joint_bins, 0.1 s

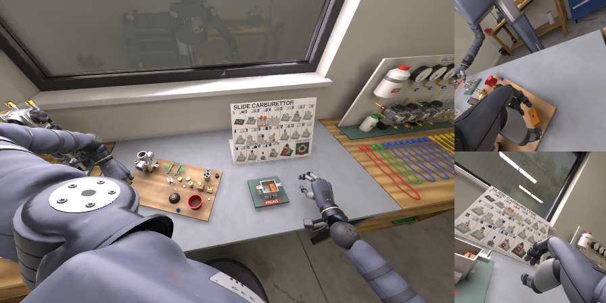R joints 27 39 -60 100 -46 -15 99, 562 -48 71, 52 49 -70, 64 32 70, 23, tips 15 28 125, 24 66 125, 6 65 125, -10 40 66, -21 40 59. L joints 57 103 -108 78 140 -74 -151, 149 596 33, 0 0 -100, 17 99 0, 28, tips 15 -17 125, 15 -77 126, 6 -43 74, -10 -40 66, -21 -39 60. Torso joints 723. Base. Head 32 48. Camera 117 43 632, 56 36 -74, 54 -84 0

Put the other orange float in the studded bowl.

128 128 128 128 128 128 128 61 128 128 128 128 128 128 128 128 128 128 128 128 128 128 128 128 128 128 128 128 128 128 71 128 126 128 128 130 128 128 128 128 128 128 128 128 128 128 128 128 128 128 128 128
